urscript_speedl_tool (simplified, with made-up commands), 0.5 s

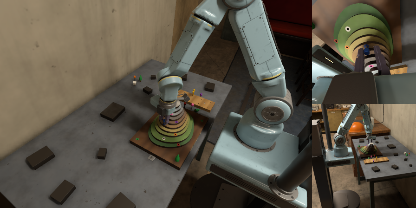R 69 550 555, 2 100 -2, -69 2 73, 22. Base. Camera 1445, 3 64 77, 100 -5 0

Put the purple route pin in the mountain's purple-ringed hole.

speedl(in_tool([-0.005, -0.006, -0.044, 0.00, 0.00, 0.00]), a=5)
rq_move(178)
set_base([0.000, 0.000, 0.000])
